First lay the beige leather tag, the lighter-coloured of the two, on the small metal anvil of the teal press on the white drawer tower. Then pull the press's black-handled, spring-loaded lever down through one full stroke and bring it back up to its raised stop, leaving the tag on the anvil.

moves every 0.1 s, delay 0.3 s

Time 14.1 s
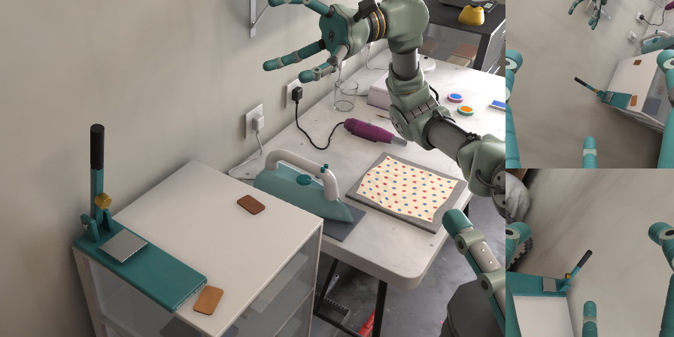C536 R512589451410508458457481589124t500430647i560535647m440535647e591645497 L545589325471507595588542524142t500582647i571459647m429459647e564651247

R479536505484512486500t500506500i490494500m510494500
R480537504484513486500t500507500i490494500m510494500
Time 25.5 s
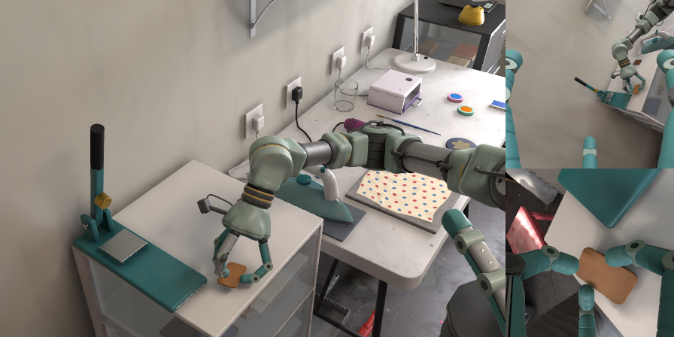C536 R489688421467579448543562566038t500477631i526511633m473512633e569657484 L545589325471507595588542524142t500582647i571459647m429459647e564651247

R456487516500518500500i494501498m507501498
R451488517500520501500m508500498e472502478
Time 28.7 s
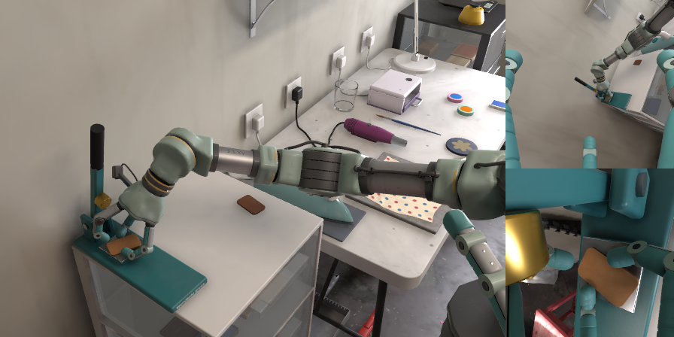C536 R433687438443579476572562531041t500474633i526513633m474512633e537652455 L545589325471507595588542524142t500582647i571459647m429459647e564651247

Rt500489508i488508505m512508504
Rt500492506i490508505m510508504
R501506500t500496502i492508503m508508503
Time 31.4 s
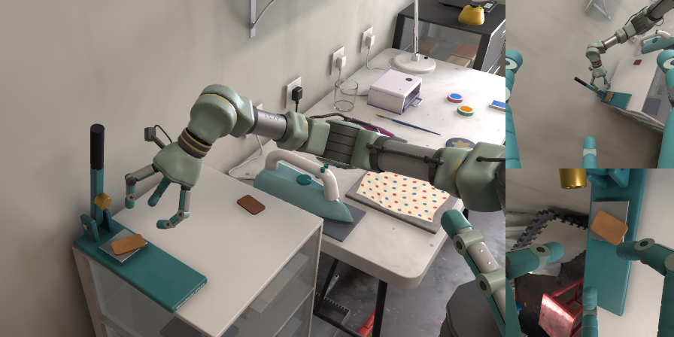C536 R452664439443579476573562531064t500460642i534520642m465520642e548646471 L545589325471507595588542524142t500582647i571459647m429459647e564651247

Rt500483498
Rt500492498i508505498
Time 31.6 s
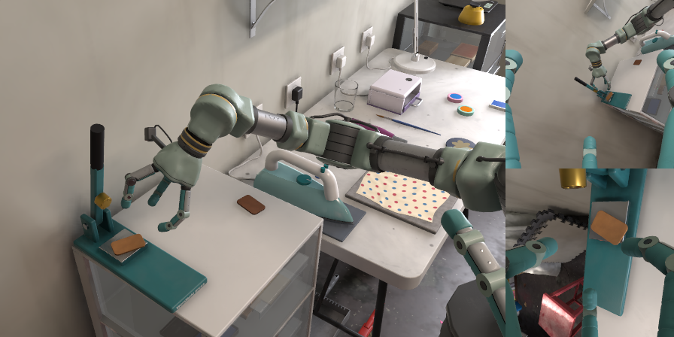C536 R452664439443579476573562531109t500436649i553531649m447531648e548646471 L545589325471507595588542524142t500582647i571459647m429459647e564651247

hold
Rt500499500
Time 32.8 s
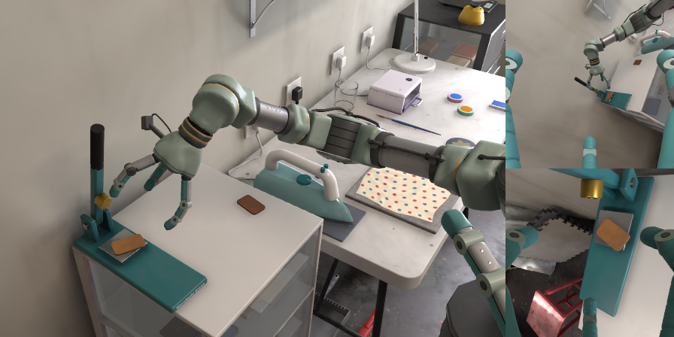C536 R451656441439575475560565548108t500436647i552530647m448530647e548643473 L545589325471507595588542524142t500582647i571459647m429459647e564651247

R499472505512483512500t500508500i496497500m509495500
R499472505512483511500t500509500i496497500m504498500
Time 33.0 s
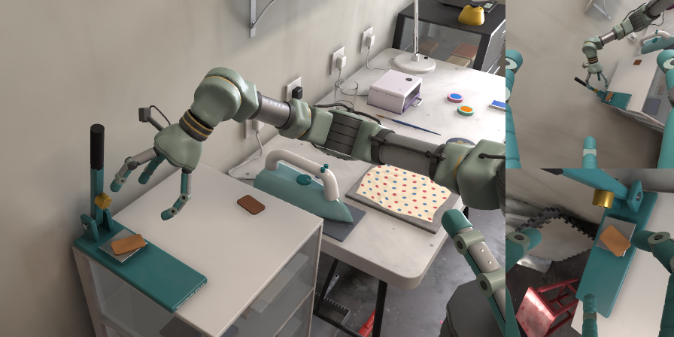C536 R451652441437573474551565557096t500439647i546527647m453527647e549641474 L545589325471507595588542524142t500582647i571459647m429459647e564651247

R498472505511483512500t500509500i496498500m504498500
R498472505511484512500t500509500
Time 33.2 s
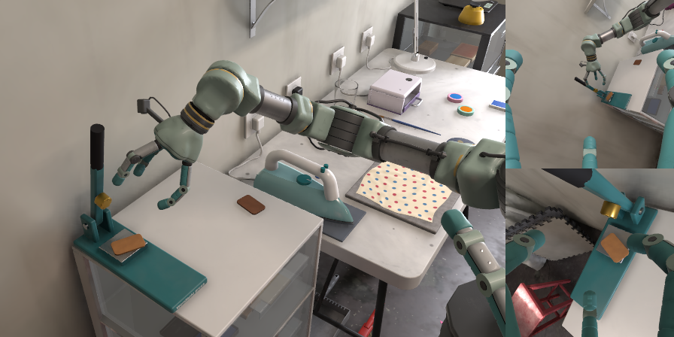C536 R450647442435570472541564566086t500444647i542524647m458524647e549639475 L545589325471507595588542524142t500582647i571459647m429459647e564651247

R498472505511484512500t500501500i494497500m506496500
R498472505512484512500t500510499i483490497m517490497
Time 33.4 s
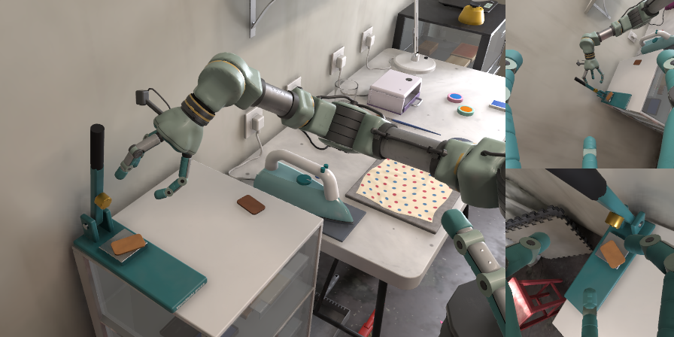C536 R450644443433569471533562571082t500448647i541524647m459524647e549638475 L545589325471507595588542524142t500582647i571459647m429459647e564651247

R497472505512483511500t500503500i497498500m503498500
R497474505511484511500i504502500m496502500
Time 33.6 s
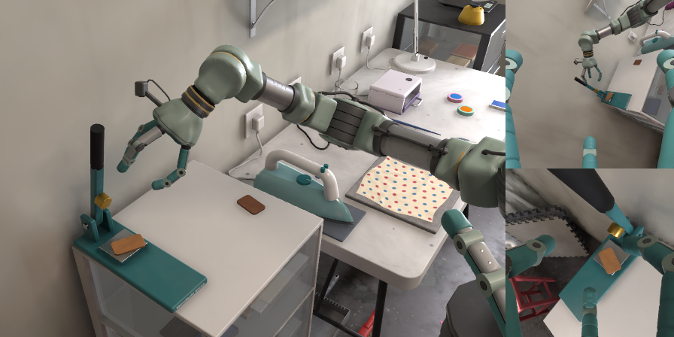C536 R449640444431566469522559577076t500452647i539523647m461523647e550636476 L545589325471507595588542524142t500582647i571459647m429459647e564651247

R496475504510484511500
R495476503509487509500
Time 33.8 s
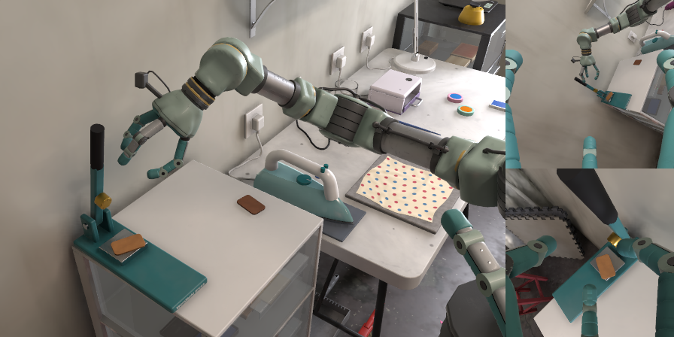C536 R448635445430563466508554584061t500457646i531518646m469518646e549634476 L545589325471507595588542524142t500582647i571459647m429459647e564651247

R493474503508489508500t500499500
R491475501505493505500
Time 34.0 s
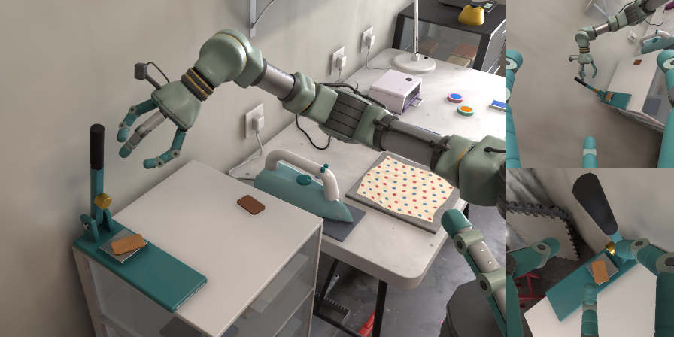C536 R448631446430561464498549587071t500456647i537522646m463521646e549632476 L545589325471507595588542524142t500582647i571459647m429459647e564651247

R489479499503496503500
R490486497
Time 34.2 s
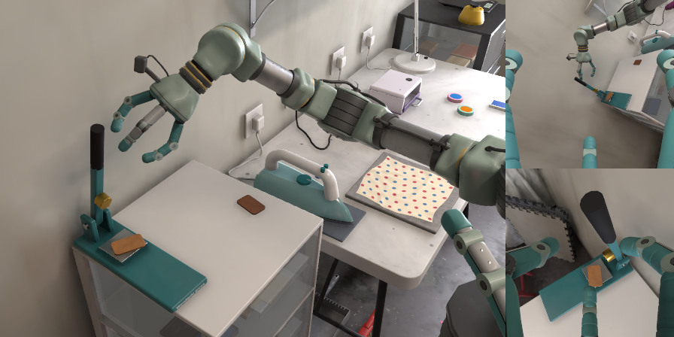C536 R447628446429560462492546588073t500456647i539522646m462522646e548630475 L545589325471507595588542524142t500582647i571459647m429459647e564651247

R494492497
hold
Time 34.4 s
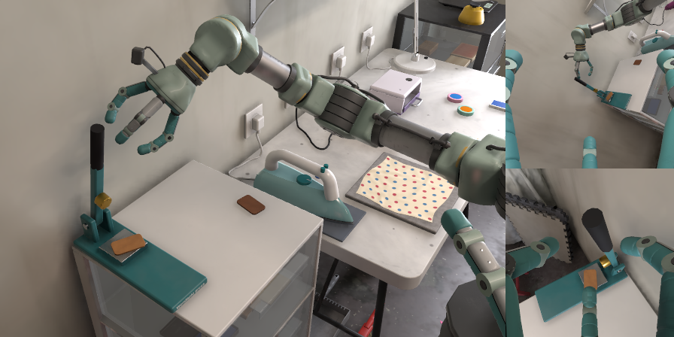C536 R445625446429559461488544589074t500455647i539522646m462522646e546627473 L545589325471507595588542524142t500582647i571459647m429459647e564651247

hold
hold
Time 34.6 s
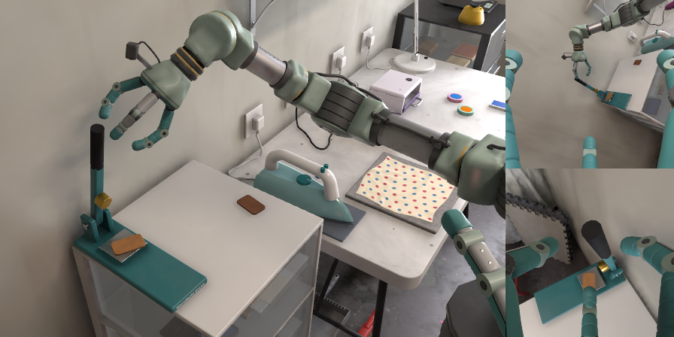C536 R443623446429559461488544589074t500455647i539522646m461522646e544626471 L545589325471507595588542524142t500582647i571459647m429459647e564651247

hold
hold
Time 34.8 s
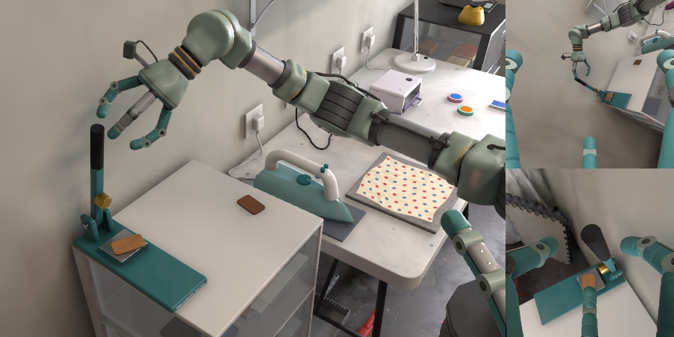C536 R443623446429559461488544589074t500455647i539522646m461522646e544626471 L545589325471507595588542524142t500582647i571459647m429459647e564651247

R502498498
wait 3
R495504495t500504500i497498500m504498500
R488510491t500512500i490494500m510494500
R480517486t500512500i490494500m510494500
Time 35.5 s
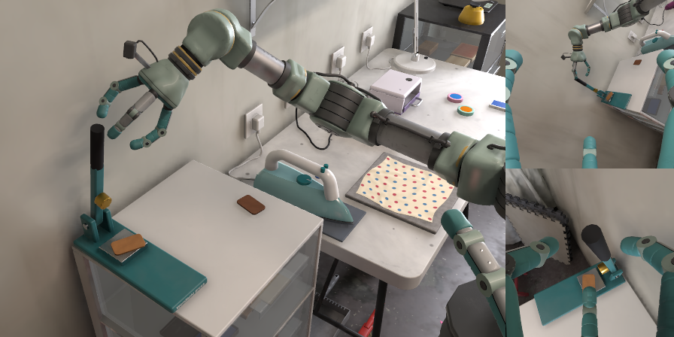C536 R443623446429559461488544589074t500455647i539522646m461522646e544626471 L545589325471507595588542524142t500582647i571459647m429459647e564651247

R477520484t500512500i490494500m510494500
R478521483t500512500i490494500m510494500
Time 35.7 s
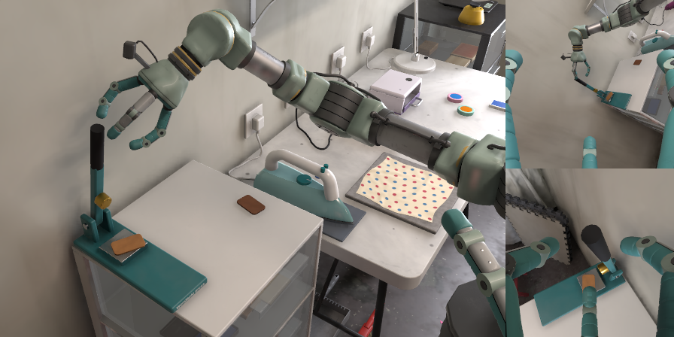C536 R441624445429559461488544589067t500459647i536521646m464520646e543626470 L545589325471507595588542524142t500582647i571459647m429459647e564651247

R481519484t500512500i490494500m510494500
R485516486t500512500i501501500m510494500
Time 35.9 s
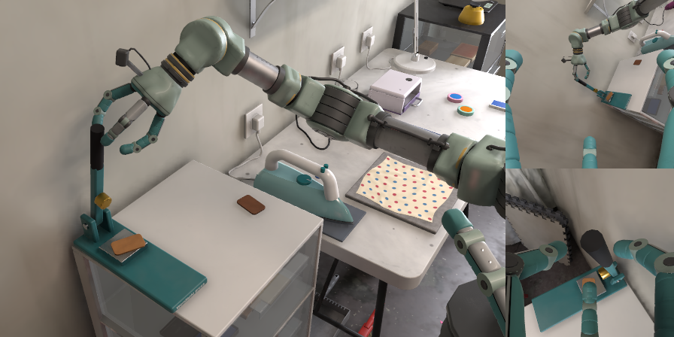C536 R436628442429559461488544589049t500469647i529516646m472516646e541627467 L545589325471507595588542524142t500582647i571459647m429459647e564651247

R488513488t500512500m511494500
R491510490t500511500m511494500
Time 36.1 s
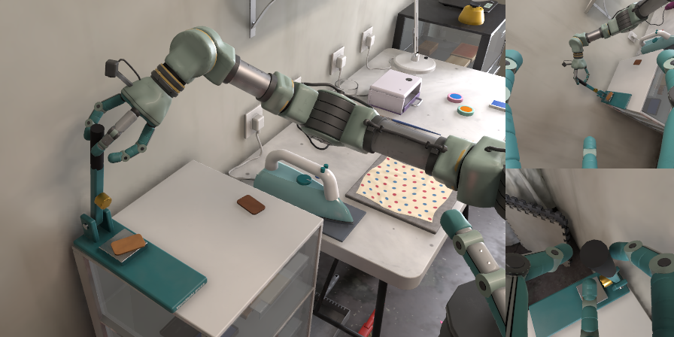C536 R434631440429559461488544589039t500475647i525514647m476513647e539628464 L545589325471507595588542524142t500582647i571459647m429459647e564651247

R493508492t500506500m505497500
R495505494t500504500m505497500
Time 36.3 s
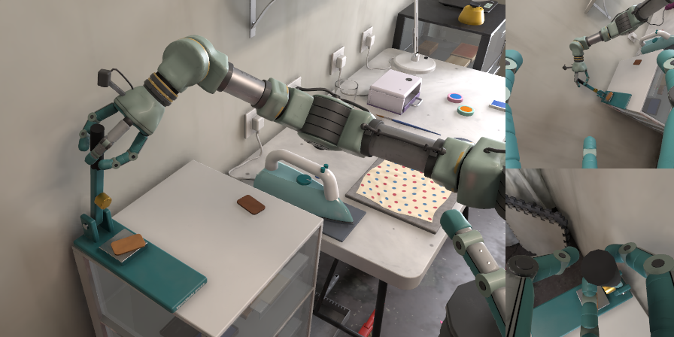C536 R431634438429559461488544589029t500483647i527516647m484509647e537629462 L545589325471507595588542524142t500582647i571459647m429459647e564651247

R497504495t500507496i490494497m508495495
R498502496t500501500i497498500m503499500
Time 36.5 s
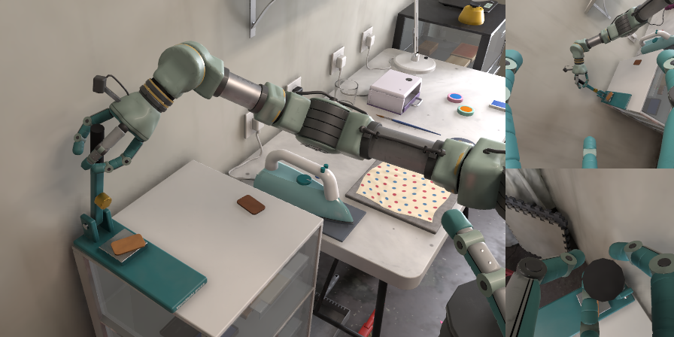C536 R430635437429559461488544589024t500488647i528516647m488507647e536629461 L545589325471507595588542524142t500582647i571459647m429459647e564651247

R500501497i491495500
R503501496501500502500i492495501e497508496
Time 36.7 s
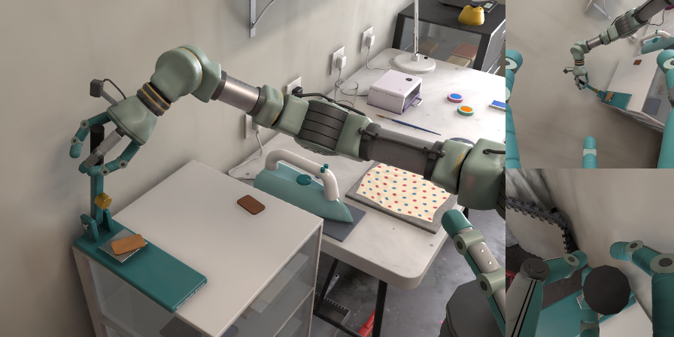C536 R429636436429559461488544589020t500490646i527516646m490506646e536630460 L545589325471507595588542524142t500582647i571459647m429459647e564651247

R507501495501499503500i491495501e502513501
R511502492502498505500i490494500
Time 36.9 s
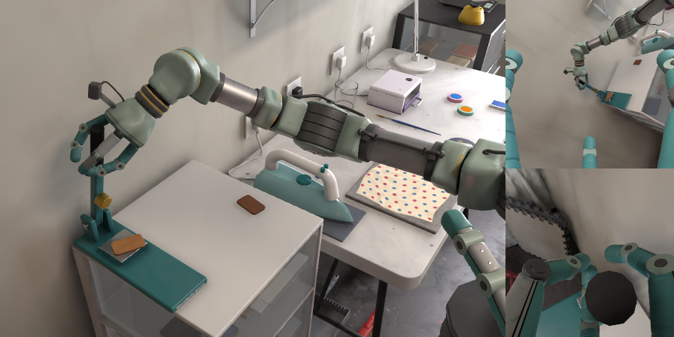C536 R428637436429559461488544589016t500490646i522513646m491506646e535630459 L545589325471507595588542524142t500582647i571459647m429459647e564651247

R514503490503497507500t500507497i494496497m508495496
R518506485504496509500t500515492i484491490m518489488
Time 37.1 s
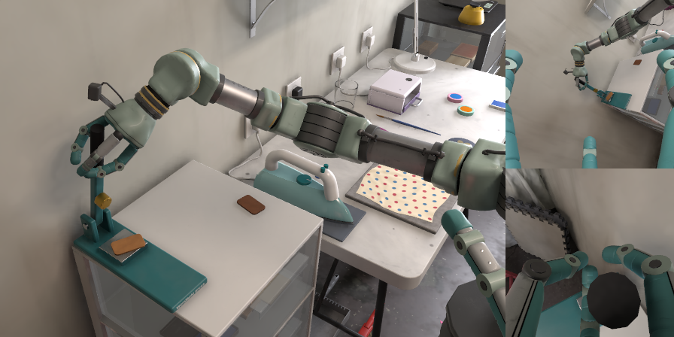C536 R429637435428558462487543589012t500489647i517510647m491506647e536632460 L545589325471507595588542524142t500582647i571459647m429459647e564651247

R522509482505495511500t500499500i494497499m499500500
R526513479506494513500i496498502
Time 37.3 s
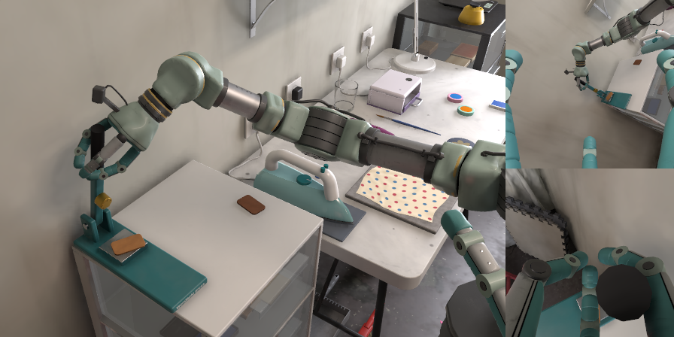C536 R431638434427556461484541590006t500492646i514508646m494504646e537635462 L545589325471507595588542524142t500582647i571459647m429459647e564651247

R529518476507492515500i498499504
R531523474509491516500i497498502
